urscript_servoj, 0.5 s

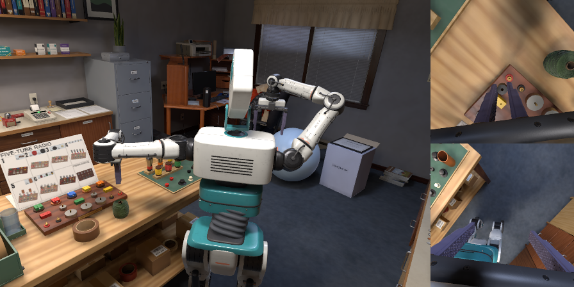R joints 148 35 -108 102 -42 98 -117, 341 -149 406, 0 0 -100, 0 -100 0, 128. L joints 84 123 -92 107 -89 82 94, 181 613 101, 0 0 -100, -94 -33 0, 23. Torso joints 381. Base. Camera -1085 -60 884, 92 12 -37, 15 -99 5
servoj([2.5849, 0.6178, -1.8910, 1.7875, -0.7251, 1.7169, -2.0458]) # right
rq_move(0) # right
servoj([1.4649, 2.1401, -1.6094, 1.8736, -1.5585, 1.4312, 1.6396]) # left
rq_move(210) # left
set_torso([0.381])
set_base([0.000, 0.000, 0.0000])

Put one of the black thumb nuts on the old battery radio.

servoj([2.5849, 0.6191, -1.8904, 1.7869, -0.7257, 1.7173, -2.0462]) # right
servoj([1.4633, 2.1353, -1.6096, 1.8731, -1.5582, 1.4298, 1.6465]) # left
rq_move(255) # left
set_base([0.000, 0.000, 0.0973])
